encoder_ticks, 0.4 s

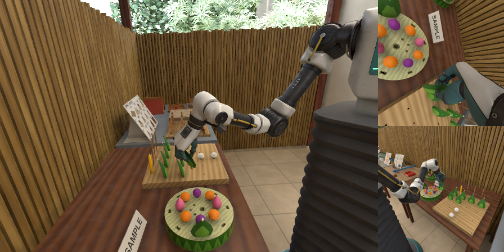R joints 18 18 95 1 -91 -9, 470 -402 142, -27 -33 -90, 96 -3 -28, 9, tips 14 33 124, 24 55 126, 6 58 125, -10 43 56, -22 42 51. Torso joints 448. Base. Camera 788 150 493, -48 -81 -33, -85 52 -4
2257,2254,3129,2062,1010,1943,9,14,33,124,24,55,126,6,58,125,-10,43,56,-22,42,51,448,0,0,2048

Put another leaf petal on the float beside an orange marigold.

2398,2075,2976,1924,1046,1835,0,16,46,121,23,48,123,6,52,122,-10,43,56,-22,42,51,448,0,0,2048
